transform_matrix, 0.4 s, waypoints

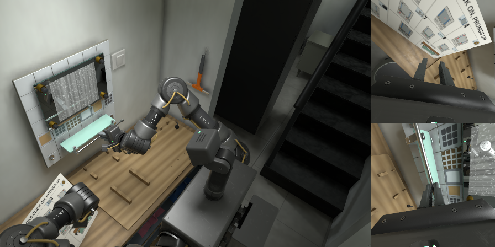R 613 -50 379, 90 -4 -43, 43 -2 90, 7. L 465 239 267, 41 -11 -91, 61 -70 36, 30. Base. Camera -57 506 1315, 31 -64 -70, -84 -54 12
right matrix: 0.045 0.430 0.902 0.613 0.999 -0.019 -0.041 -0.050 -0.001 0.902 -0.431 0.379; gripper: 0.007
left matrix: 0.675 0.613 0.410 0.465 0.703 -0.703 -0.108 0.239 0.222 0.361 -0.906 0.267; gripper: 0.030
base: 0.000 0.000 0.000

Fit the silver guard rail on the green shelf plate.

right matrix: 0.046 0.408 0.912 0.656 0.999 -0.017 -0.042 -0.052 -0.001 0.913 -0.408 0.370; gripper: 0.000
left matrix: 0.675 0.613 0.409 0.467 0.703 -0.703 -0.108 0.238 0.221 0.361 -0.906 0.267
